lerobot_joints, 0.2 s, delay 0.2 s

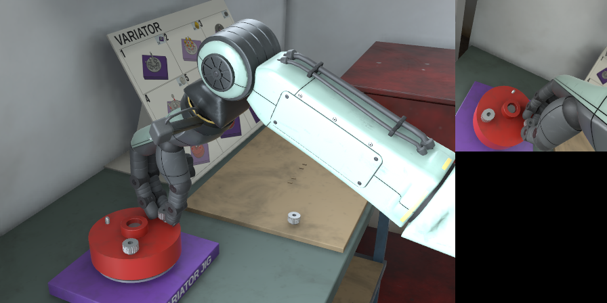R joints 4 7 108 -8 -78 13, 611 -52 893, 0 1 -100, 95 -32 -1, 11, tips 20 42 148, 31 72 149, 8 73 150, -13 49 74. Torso joints 703. Camera 238 451 1278, 44 -79 -43, -88 -48 0
{"j1.pos": 4.5, "j2.pos": 6.6, "j3.pos": 107.6, "j4.pos": -8.5, "j5.pos": -78.5, "j6.pos": 13.4, "grip.pos": 9, "thumb_x.pos": 19.7, "thumb_y.pos": 42.3, "thumb_z.pos": 148.2, "index_x.pos": 30.5, "index_y.pos": 71.7, "index_z.pos": 149.2, "middle_x.pos": 8.3, "middle_y.pos": 72.7, "middle_z.pos": 149.8, "ring_x.pos": -13.3, "ring_y.pos": 48.5, "ring_z.pos": 74.2, "t1.pos": 703.5}

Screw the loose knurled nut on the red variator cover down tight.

{"j1.pos": -4.0, "j2.pos": 10.6, "j3.pos": 102.4, "j4.pos": -29.2, "j5.pos": -89.5, "j6.pos": 48.9, "grip.pos": 0, "thumb_x.pos": 20.7, "thumb_y.pos": 59.5, "thumb_z.pos": 142.2, "index_x.pos": 29.7, "index_y.pos": 63.6, "index_z.pos": 146.4, "middle_x.pos": 7.3, "middle_y.pos": 63.7, "middle_z.pos": 145.8, "ring_x.pos": -13.3, "ring_y.pos": 49.7, "ring_z.pos": 69.5, "t1.pos": 703.5}
